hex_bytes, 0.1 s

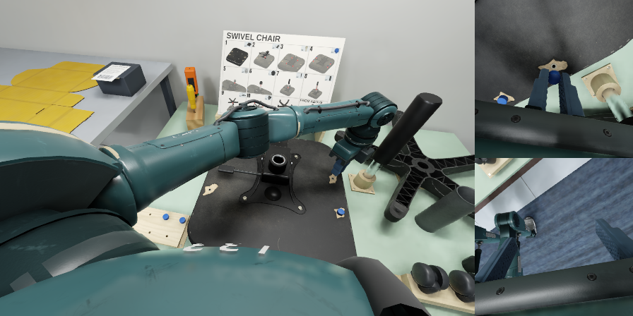R 484 336 -98, -1 100 -1, 85 0 -53, 110. L 302 460 369, 0 100 0, 84 0 55, 16. Base. Head 32 48. Camera 586, 0 74 67, 100 0 0

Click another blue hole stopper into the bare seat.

8008008008008008000007FE801839800800800FFF800800800800800
